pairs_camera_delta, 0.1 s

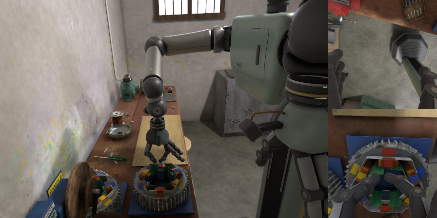R -26 210 887, 0 93 38, 99 -4 10, 6, tips 0 -13 145, 23 101 130, 0 11 146, -23 99 132. L 197 122 338, 4 92 38, -16 -37 92, 126, tips 0 76 145, 23 -74 147, 0 -74 147, -23 -74 147. Base. Camera 649, -4 -92 -38

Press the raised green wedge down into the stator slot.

R: position x=+0 y=+7 z=+5 rotation rx=+0.2 ry=+0.2 rz=+0.1 grip=+1 thumb thumb_x=+0 thumb_y=+0 thumb_z=+0 index index_x=+0 index_y=+1 index_z=-1 middle middle_x=+0 middle_y=+0 middle_z=+0 ring ring_x=+0 ring_y=+3 ring_z=-3 | L: position x=+0 y=+0 z=+0 rotation rx=-0.1 ry=+0.0 rz=+0.0 | base forward=+0 left=+0 turn_left=+0.0
